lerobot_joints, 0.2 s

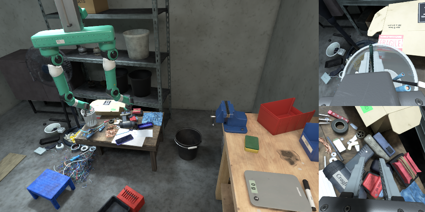R joints 51 -14 62 49 -52 50, 200 -218 137, 54 28 -79, 66 -73 19, 30. L joints -36 -8 53 -85 -38 103, 296 168 173, 78 19 -60, 7 -97 -22, 6. Torso joints 218. Base. Camera -1442 -389 1262, 83 -9 -56, -14 -99 -5
{"right_j1.pos": 51.5, "right_j2.pos": -14.3, "right_j3.pos": 62.3, "right_j4.pos": 49.4, "right_j5.pos": -51.7, "right_j6.pos": 49.7, "right_grip.pos": 37, "left_j1.pos": -36.1, "left_j2.pos": -8.1, "left_j3.pos": 52.7, "left_j4.pos": -85.2, "left_j5.pos": -37.9, "left_j6.pos": 103.0, "left_grip.pos": 8, "t1.pos": 217.8, "forward.pos": 0.0, "left.pos": 0.0, "turn_left.pos": 0.0}

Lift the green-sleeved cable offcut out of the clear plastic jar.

{"right_j1.pos": 49.7, "right_j2.pos": -15.2, "right_j3.pos": 65.4, "right_j4.pos": 50.0, "right_j5.pos": -51.7, "right_j6.pos": 48.9, "right_grip.pos": 37, "left_j1.pos": -31.3, "left_j2.pos": -17.2, "left_j3.pos": 76.6, "left_j4.pos": -66.6, "left_j5.pos": -36.6, "left_j6.pos": 78.9, "left_grip.pos": 0, "t1.pos": 217.8, "forward.pos": -0.1, "left.pos": -0.1, "turn_left.pos": 0.0}
